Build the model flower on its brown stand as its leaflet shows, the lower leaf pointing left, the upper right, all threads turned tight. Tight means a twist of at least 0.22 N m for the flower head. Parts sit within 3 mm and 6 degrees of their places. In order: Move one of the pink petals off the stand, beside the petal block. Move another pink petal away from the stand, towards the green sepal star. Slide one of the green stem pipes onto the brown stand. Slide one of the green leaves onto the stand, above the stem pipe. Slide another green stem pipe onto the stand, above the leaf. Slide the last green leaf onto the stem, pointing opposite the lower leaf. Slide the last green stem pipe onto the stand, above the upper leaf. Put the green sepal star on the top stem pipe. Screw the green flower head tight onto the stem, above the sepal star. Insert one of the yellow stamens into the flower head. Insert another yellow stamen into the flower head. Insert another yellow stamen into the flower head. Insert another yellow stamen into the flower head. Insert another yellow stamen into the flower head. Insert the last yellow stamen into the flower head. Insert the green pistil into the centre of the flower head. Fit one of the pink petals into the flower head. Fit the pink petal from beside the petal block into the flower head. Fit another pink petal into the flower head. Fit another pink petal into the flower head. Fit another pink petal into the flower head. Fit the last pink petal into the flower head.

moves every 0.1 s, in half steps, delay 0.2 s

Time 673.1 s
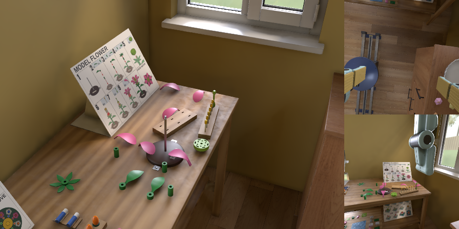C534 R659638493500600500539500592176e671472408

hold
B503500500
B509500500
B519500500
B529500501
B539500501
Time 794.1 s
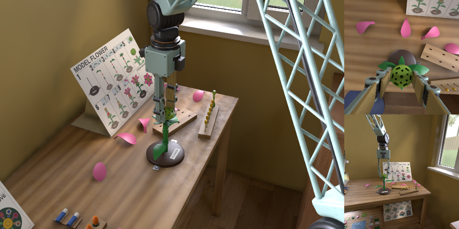C534 R497688531500600500560500580056e543527455

R500500500500584500500
R500500500500584500500
R500500500500586500500
R500500500500586500500
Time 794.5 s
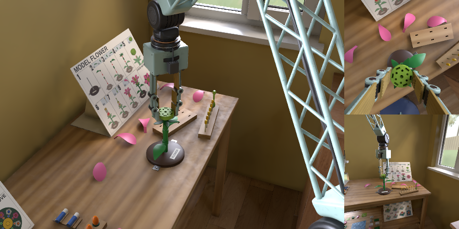C534 R497688531500600500595500531056e543526455

R500500500500586500500
R500500500500584500500
R500500500500586500500
R500500500500586500500
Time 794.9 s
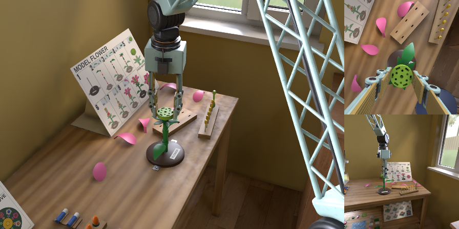C534 R497688531500600500595500470056e543526455

R500500500500586500500
R500500500500584500500
R500500500500584500500
R500500500500584500500
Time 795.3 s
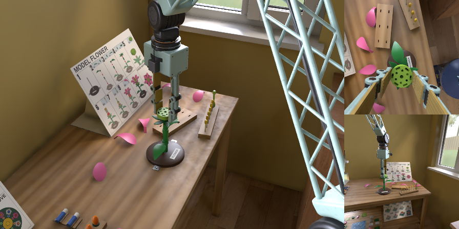C534 R497688531500600500560500420056e543526455

R500500500500576500500
R500500500500560500500
R500500500500548500500
R500500500500544500500
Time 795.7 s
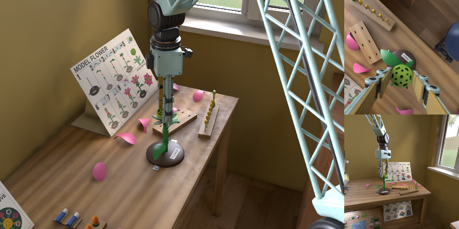C534 R497689531500600500511500401056e543526455

R500500500500544500500
R500500500500544500500
R500500500500544500500
R500500500500544500500
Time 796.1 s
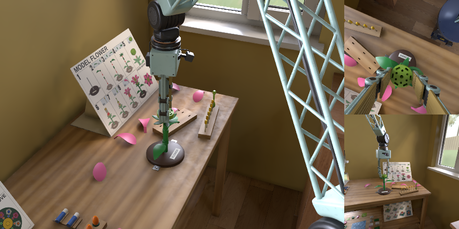C534 R497689531500600500480500402056e543526455

R500500500500536500500
R500500500500520500500
hold
hold
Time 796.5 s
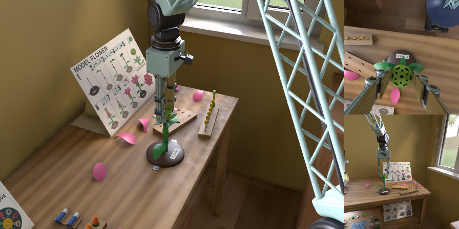C534 R497689531500600500459500409056e543526455

R500500500500502500512
hold
hold
hold
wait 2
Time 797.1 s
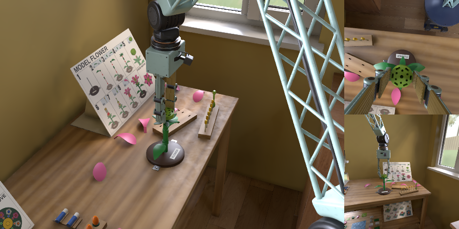C534 R497689531500600500458500409068e543526455

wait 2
R502474500
R507446505500504500500
R529424520500510500500
R554430537498520500460
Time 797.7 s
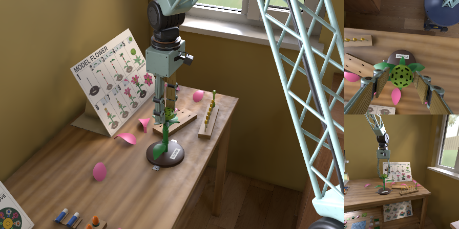C534 R497685531500600500457500410068e545524453

R583460555498528500460
R599498566498534500460
R604530572498536498460
R601540567500534498468
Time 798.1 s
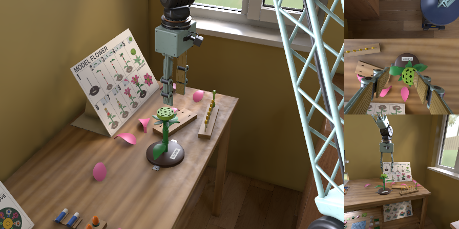C534 R509674539499600500444500417059e554522454

R588552558502530498500
R576566550503526496500
R556580538503520496500
R540582526503514496500
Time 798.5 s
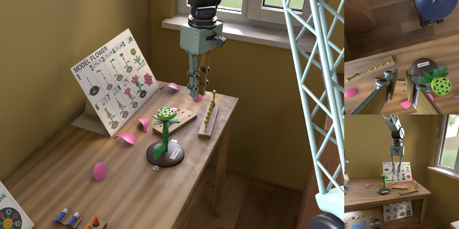C534 R527681551498600499428498430020e560526463

R527584516503508496500
R515582509
R505574503504502499500
R502562500
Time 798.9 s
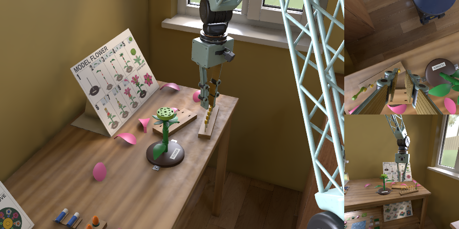C534 R536699557499600499421499439020e561536477

R500536498
R500514500
hold
hold
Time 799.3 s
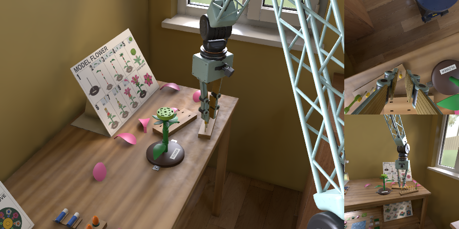C534 R537710558500600500420500440020e560539480

R500518500
R500534502
R500536502
R500518500
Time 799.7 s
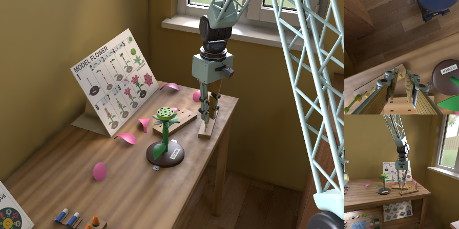C534 R537710558500600500420500440020e560540481

hold
hold
hold
R500500500500500500480
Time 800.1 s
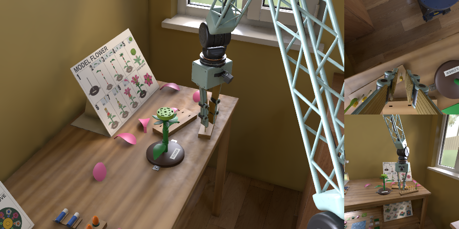C534 R537715558500600500420500440020e559542483

hold
hold
hold
hold
hold
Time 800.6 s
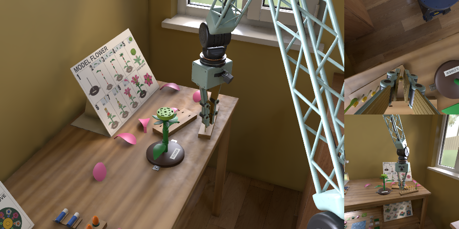C534 R537715558500600500420500440008e559542483

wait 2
R500486500
R500470500
R500450500
R500438500
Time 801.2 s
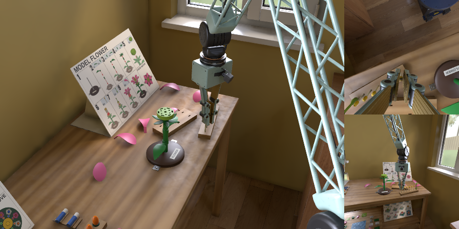C534 R537712558500600500420500440008e560540482

R500414500
R498394500
R491382494
R478382486496498499500
